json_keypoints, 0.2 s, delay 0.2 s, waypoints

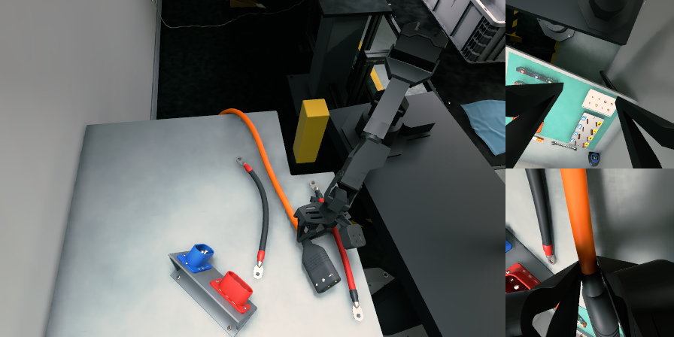R 432 -154 44, 45 22 -86, -87 -8 -48, 20. L 301 470 300, 0 1 -100, -3 100 1, 66. Camera 651 110 835, -16 -53 -84, -97 25 2
{"right": {"points": [377.4, -180.0, 147.5, 449.4, -152.1, 53.5, 414.6, -155.3, 34.3]}, "left": {"points": [300.8, 469.2, 420.3, 299.7, 513.4, 300.8, 301.9, 427.5, 299.9]}}

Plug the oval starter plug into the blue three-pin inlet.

{"right": {"points": [381.0, -181.5, 130.3, 445.3, -149.3, 32.6, 413.5, -151.8, 17.2]}, "left": {"points": [300.7, 469.1, 420.5, 299.6, 513.2, 300.8, 301.8, 427.2, 300.1]}}
